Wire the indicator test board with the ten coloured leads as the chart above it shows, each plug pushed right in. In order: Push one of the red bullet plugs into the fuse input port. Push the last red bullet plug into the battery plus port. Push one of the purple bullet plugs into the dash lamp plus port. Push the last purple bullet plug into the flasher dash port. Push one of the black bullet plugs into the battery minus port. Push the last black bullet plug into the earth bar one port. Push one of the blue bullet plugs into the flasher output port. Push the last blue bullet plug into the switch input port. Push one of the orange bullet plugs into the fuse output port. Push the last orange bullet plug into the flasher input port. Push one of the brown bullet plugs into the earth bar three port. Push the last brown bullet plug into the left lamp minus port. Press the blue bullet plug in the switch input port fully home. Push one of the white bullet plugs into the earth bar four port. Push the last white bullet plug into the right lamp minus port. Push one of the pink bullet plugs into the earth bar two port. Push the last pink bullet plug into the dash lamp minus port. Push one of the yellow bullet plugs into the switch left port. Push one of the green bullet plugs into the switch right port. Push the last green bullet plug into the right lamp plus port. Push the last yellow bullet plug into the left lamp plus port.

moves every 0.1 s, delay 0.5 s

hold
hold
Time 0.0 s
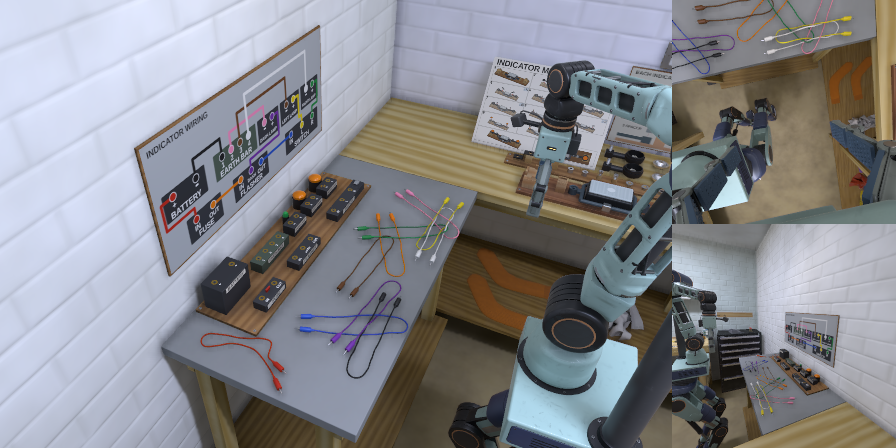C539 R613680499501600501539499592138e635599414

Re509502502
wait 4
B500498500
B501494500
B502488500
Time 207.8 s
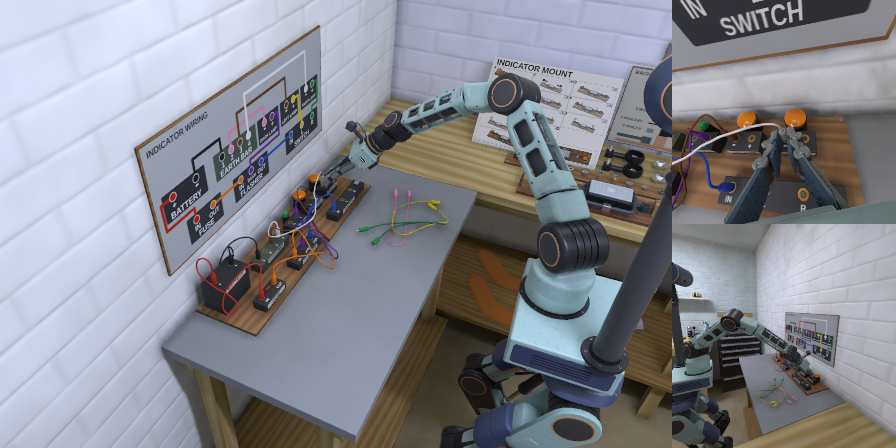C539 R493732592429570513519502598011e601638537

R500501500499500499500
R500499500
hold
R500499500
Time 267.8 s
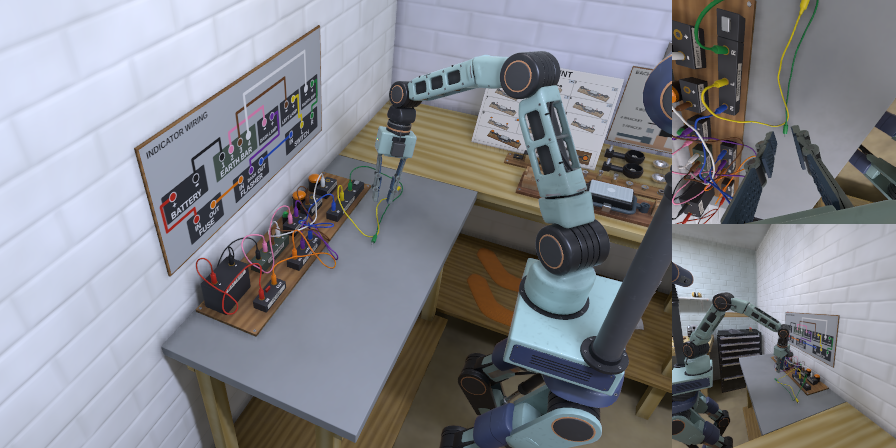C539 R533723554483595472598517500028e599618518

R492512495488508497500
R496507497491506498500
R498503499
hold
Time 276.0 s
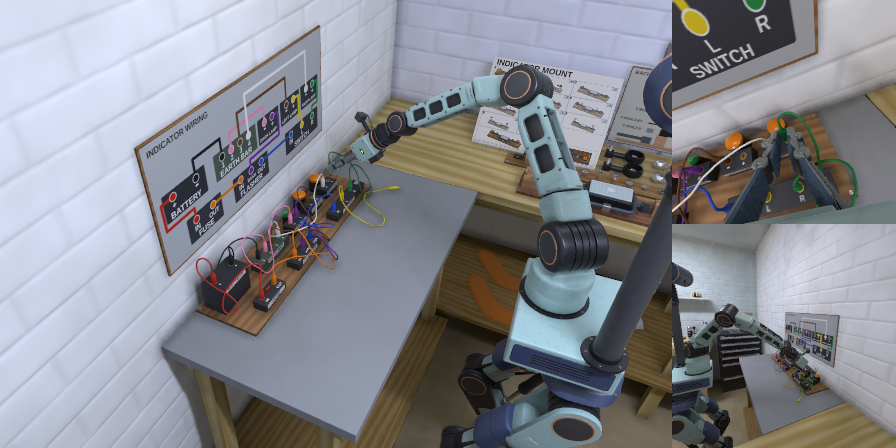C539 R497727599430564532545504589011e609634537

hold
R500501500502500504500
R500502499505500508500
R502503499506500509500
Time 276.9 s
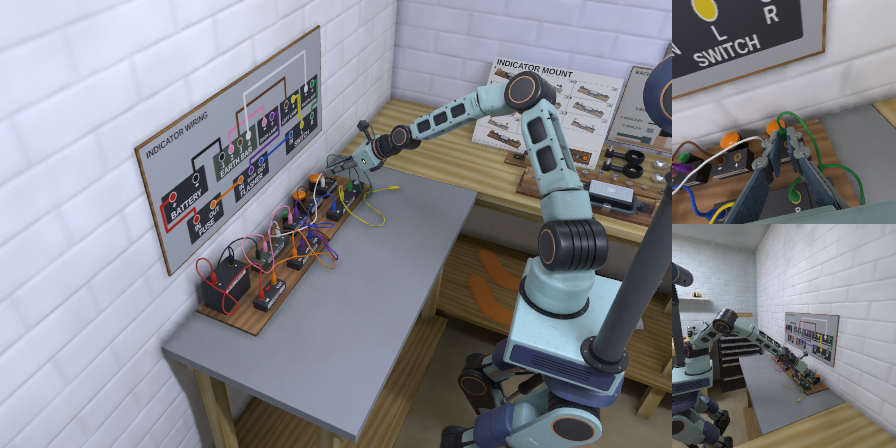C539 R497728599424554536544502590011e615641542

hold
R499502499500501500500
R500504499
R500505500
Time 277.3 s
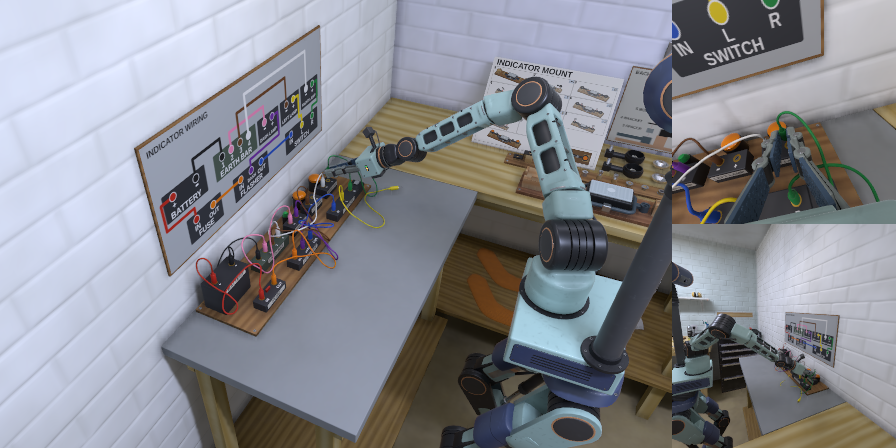C539 R497728598421549537543501590011e619644544

R501505500
R500506500
R500506500500500500500
R500507500500500500500
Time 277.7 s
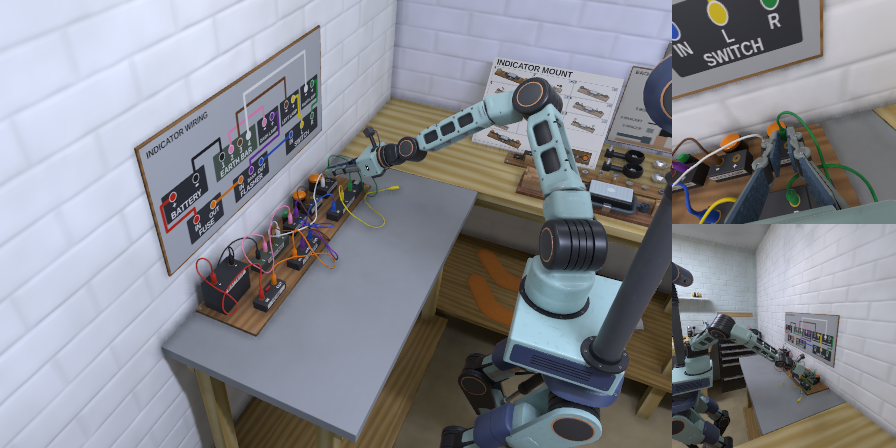C539 R497729598421549537544501590011e618644544

hold
hold
hold
R499503501
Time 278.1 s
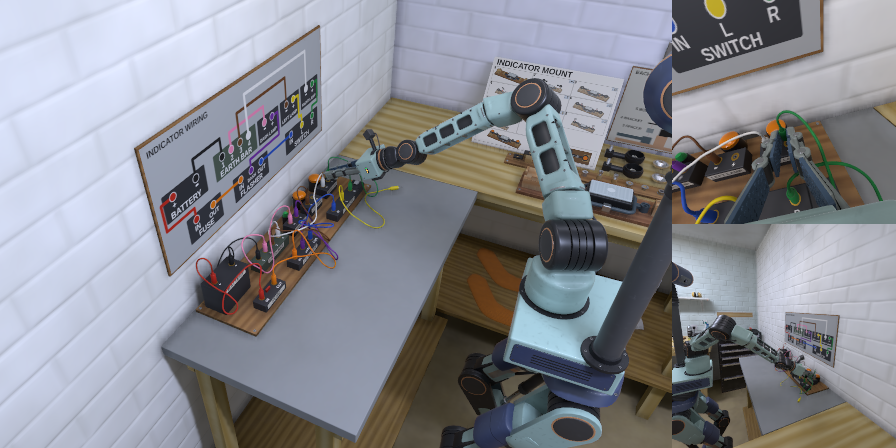C539 R497730598421548538544501590011e618646544

R497500502
R497501502
R498502501
R501505500
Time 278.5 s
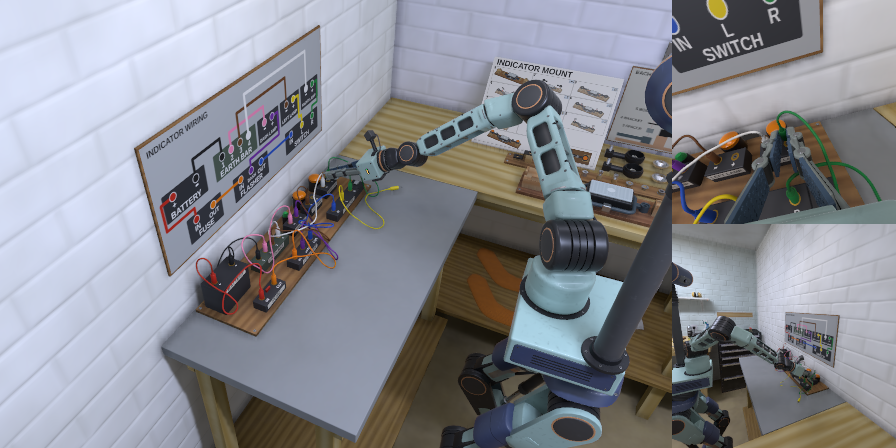C539 R497730598421547538544501590011e619646545

R501507500
hold
hold
R503503499
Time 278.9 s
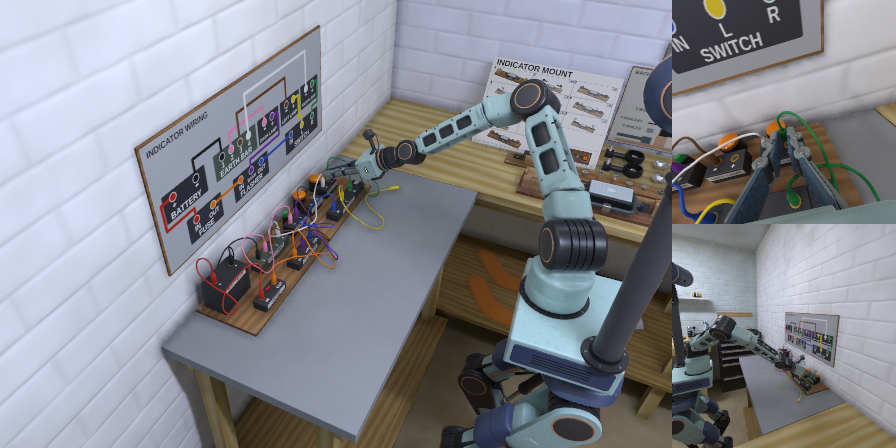C539 R496730599421548538544501590011e618646544

R505499497
hold
hold
hold
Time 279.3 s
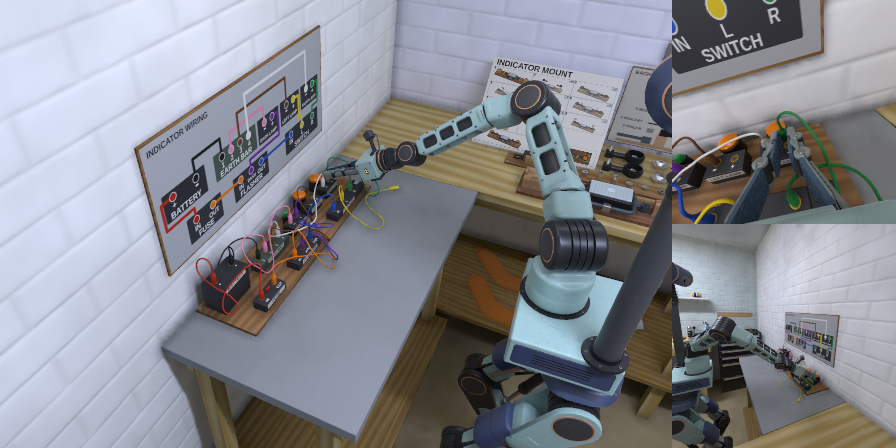C539 R496730599420547538544501590011e618647545

R500502500
R500504500
R500505500
R500505500
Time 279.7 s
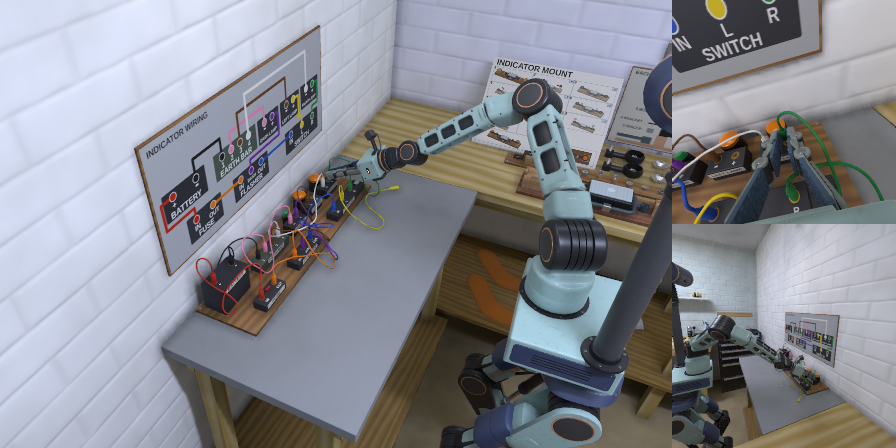C539 R497730598421548538544501590011e619645544

hold
hold
hold
hold
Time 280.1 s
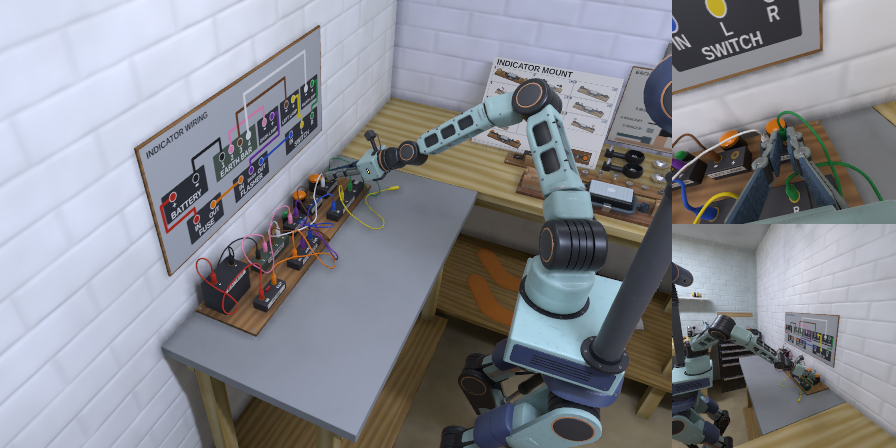C539 R497730598421548538544501590011e619646544

R498501501497500496500
R497500501495500492500
R497499501494500491500
R497499501495500493500
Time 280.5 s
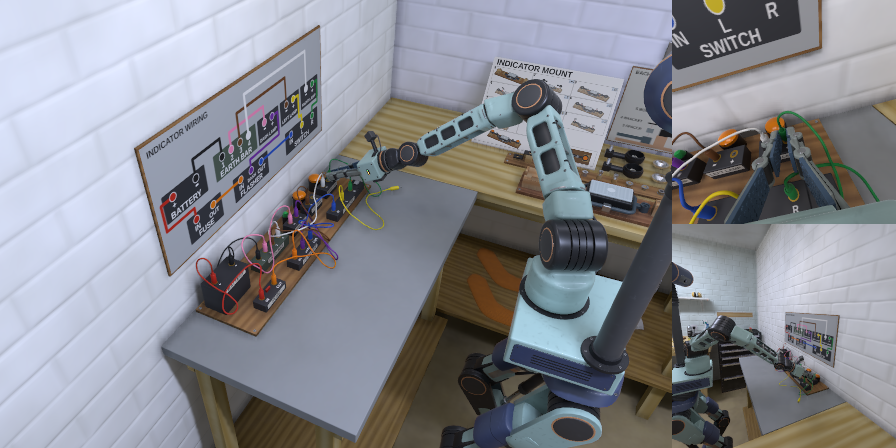C539 R498731598421548538544501590011e619646544

R498499500497500496500
R499499500
hold
hold
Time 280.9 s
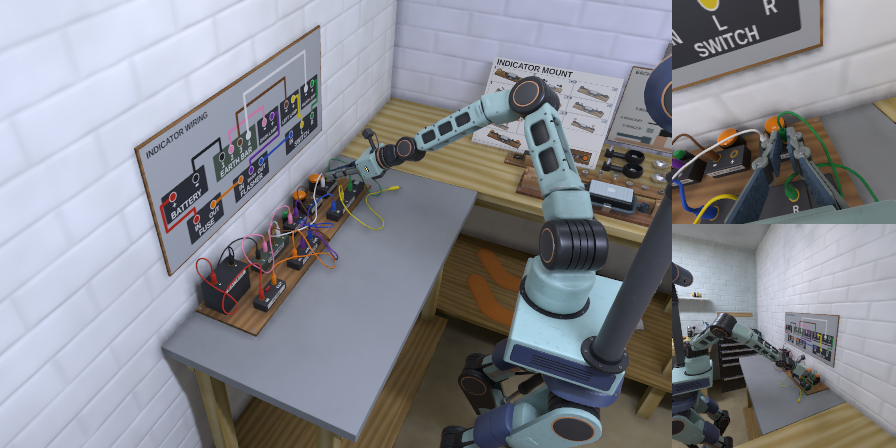C539 R497731598426557535544502590011e612640541

hold
hold
R499498499
hold
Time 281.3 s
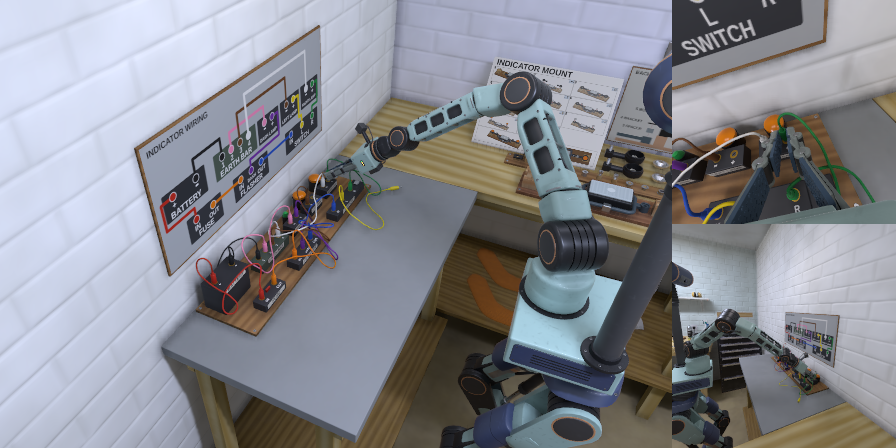C539 R496731599429562533544503590011e610638540

hold
R500506499500500499500
R501514499499500498500
R502519498498500497500
R503520498
R504517498498499497500
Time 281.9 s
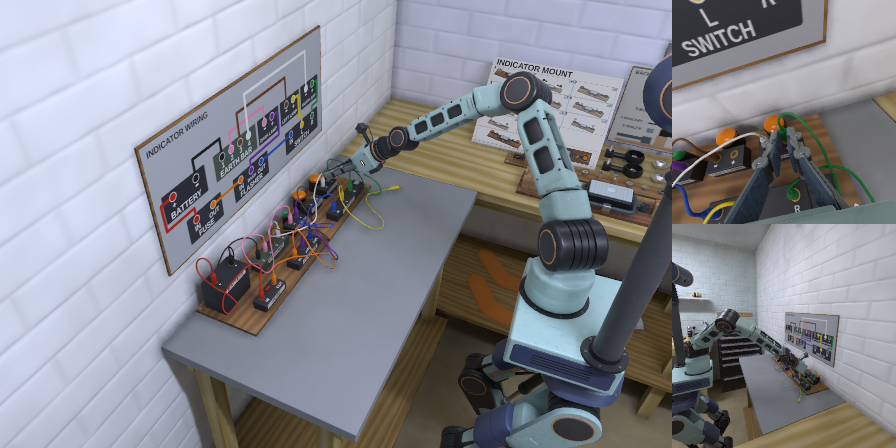C539 R496731599429562533544503590011e609638539

R503516498
R501507499498500498500
R500499499499500500500
R499497499
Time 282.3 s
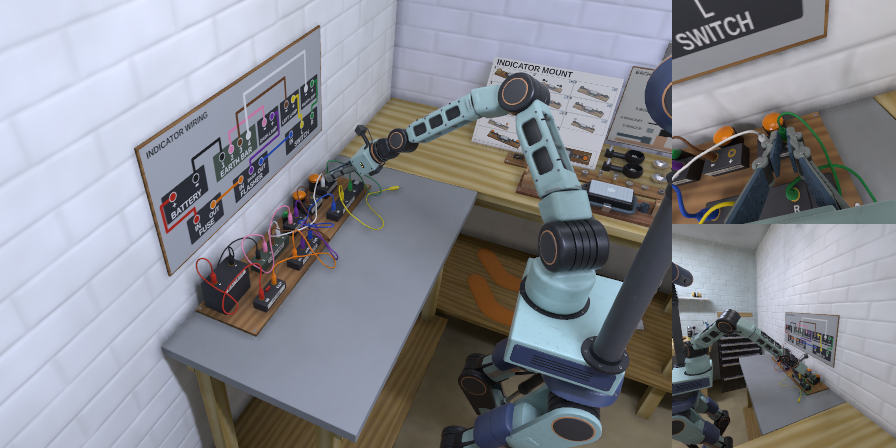C539 R496733599429562534545502589011e608639540

hold
hold
R500498499500500501510
R500499499500500501509
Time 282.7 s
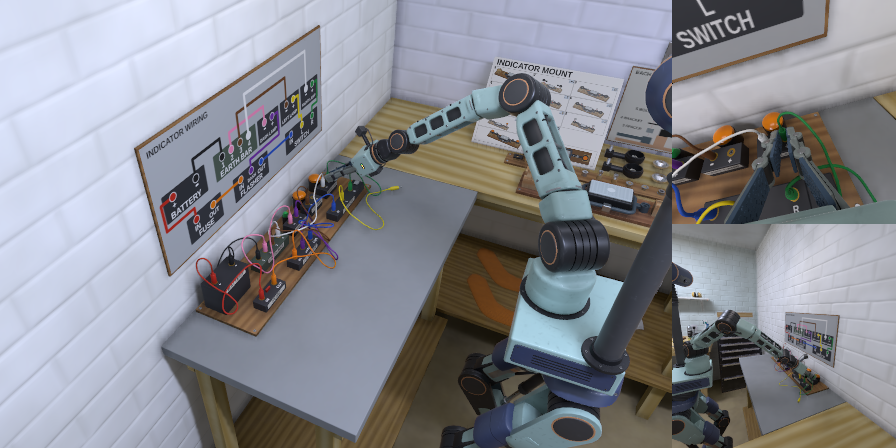C539 R496733599429562534544502590011e609639540

R503498498
R507496498
R513488495
R517481492499499499500
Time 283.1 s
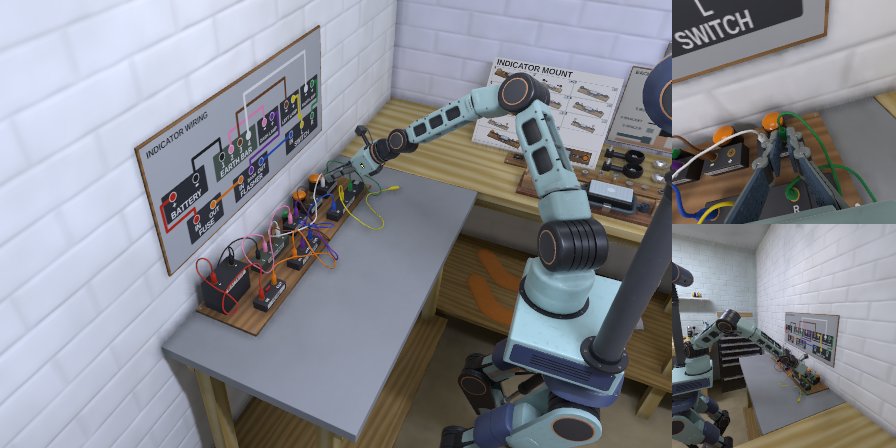C539 R496733598429562534544502590014e609639540

R518473492499497493500
R516469493499494486508
R512466493498493482500
R512464496498493481500
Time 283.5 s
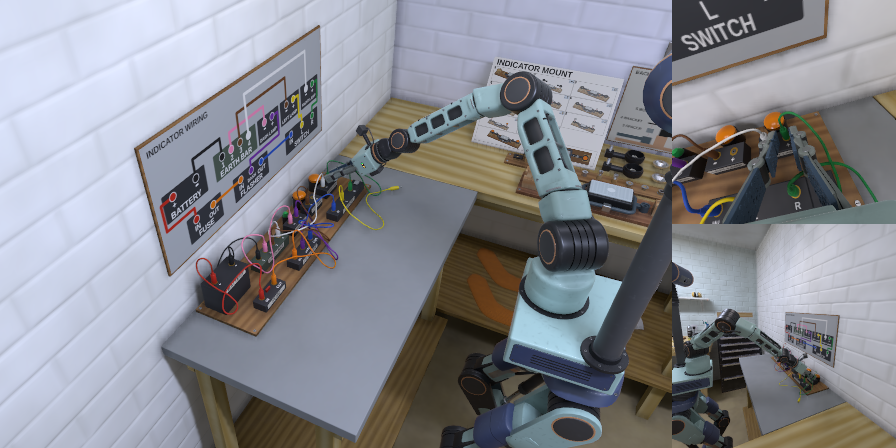C539 R499730597429562534544502590020e612636539

R513464498498493482500
R517469500498493482500
R524478503499493481500
R530490505499493481500
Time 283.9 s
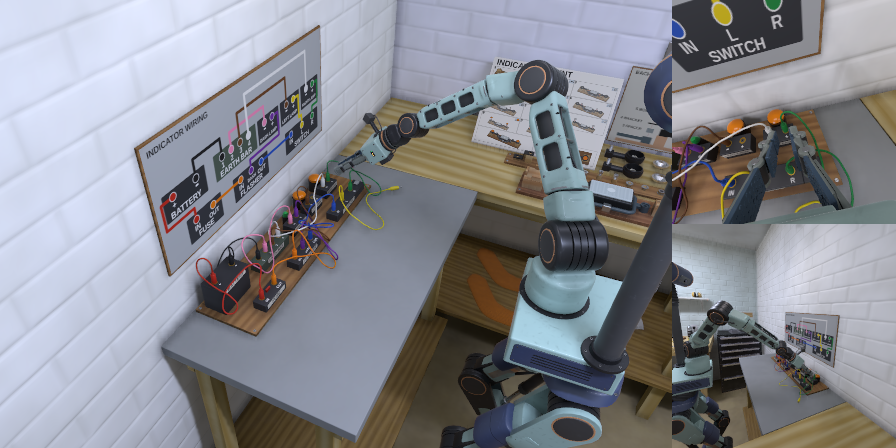C539 R505720594436571529539497592026e612624529

R532500508498493482500
R531507509498493482500
R530511510498493481500
R529512509499492482500
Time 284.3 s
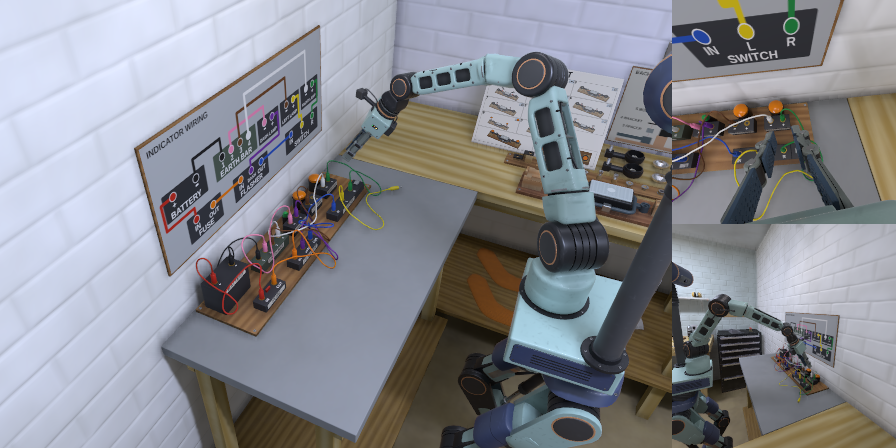C539 R514705594458588521526489596028e607619523

R529512509499493482500
R529512509499493482500
R527516508499493481500
R525520507499493481500
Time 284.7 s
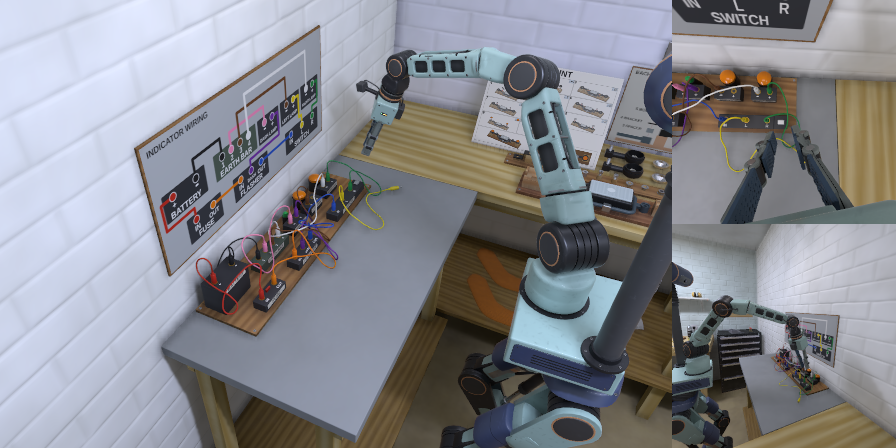C539 R526706597478596516514486598028e602623526

R518525506499493482500
R513530504499493481500
R504533502499493481500
R497533500499493482500
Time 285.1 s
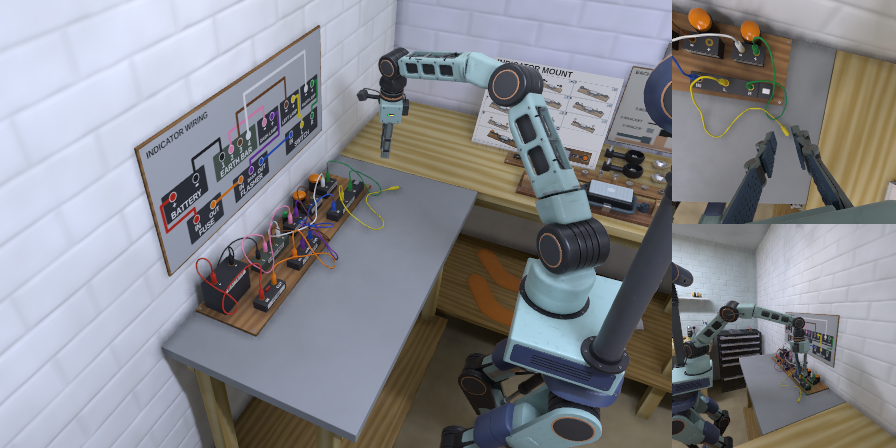C539 R540713602506599514497486599028e595630529

R493531499499493482500
R492526498499493482500
R493517498499494485500
R495510498500496490500
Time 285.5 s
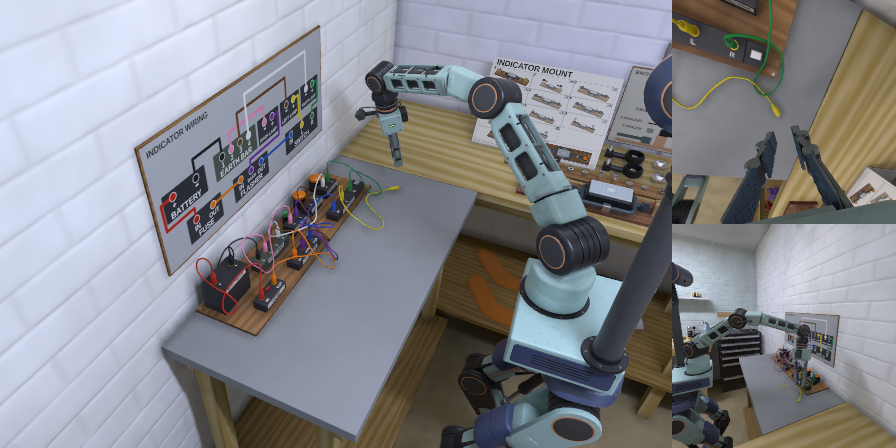C539 R546723604528595514486490598028e584642532

R498504499500498495500
hold
hold
hold
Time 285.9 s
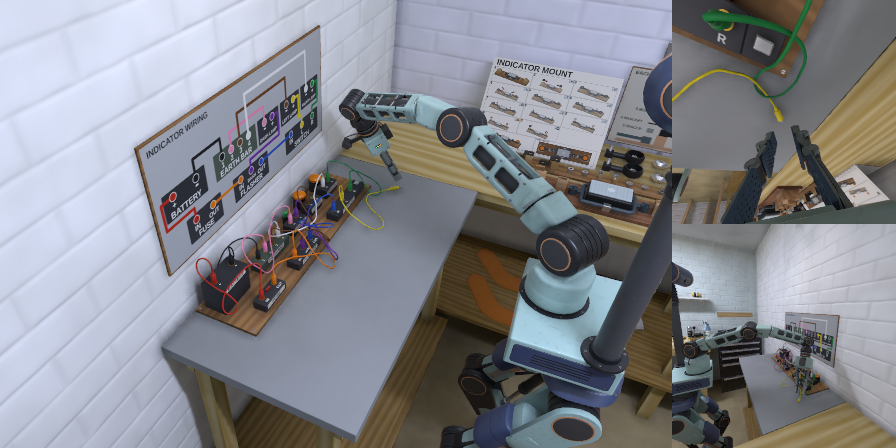C539 R543736603551585516474497596028e569662532

hold
hold
R500501501
R501501501
